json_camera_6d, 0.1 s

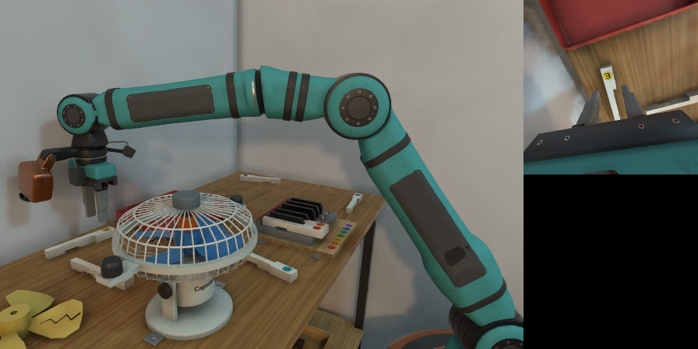R -373 88 804, -2 96 27, 82 17 -54, 38. Camera 373, 2 -96 -27
{"arm": {"position": [-0.373, 0.088, 0.804], "rotation": [0.567, -0.207, 0.798, 0.824, 0.169, -0.541], "gripper": 0.038}}

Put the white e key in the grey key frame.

{"arm": {"position": [-0.373, 0.091, 0.805], "rotation": [0.567, -0.205, 0.798, 0.823, 0.171, -0.541], "gripper": 0.038}}
